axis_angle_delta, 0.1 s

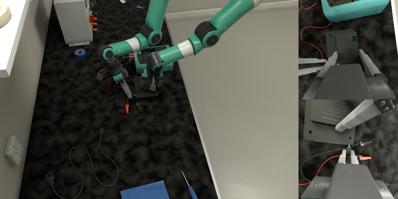R 267 -308 24, 7 39 -92, 90 37 22, 14. L 197 -221 45, -31 -21 -93, -37 93 -9, 70. Base. Camera 1167 111 1074, -63 -22 -74, -29 95 -4

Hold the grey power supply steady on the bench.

right position: -0.1 0.4 0.0; gripper: 0.0
left position: 0.0 0.0 0.0; gripper: 5.2
base: 0.0 0.0 0.0
